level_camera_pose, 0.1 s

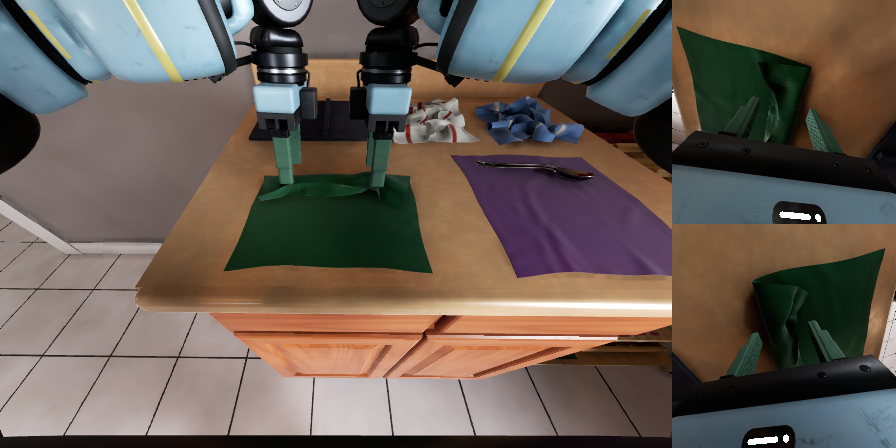R 63 215 312, 0 99 -17, -3 -17 -99, 66. L -75 217 322, -3 99 -17, 4 17 98, 66. Base. Head 0 49. Camera 1160, 0 75 66, 100 0 0
R516554328500599483497483401066 L481554330497599483504517598066 B500500500 E500500

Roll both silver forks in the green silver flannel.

R516557328500599483497483401066 L481557330497599483504517598066 E501500
